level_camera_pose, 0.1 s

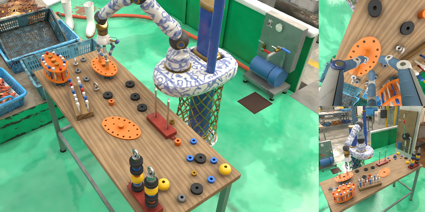R -318 1148 1746, 2 100 0, -80 1 -60, 39, tips 0 -28 147, 23 13 146, -24 13 147. Base. Camera 1326, 1 67 74, 100 -1 0
R421787686502600500420501440039t500500500i500500500m500500500 B500500500

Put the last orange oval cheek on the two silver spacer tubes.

R424788674500600500423501436043t500498500i503502500m498501500
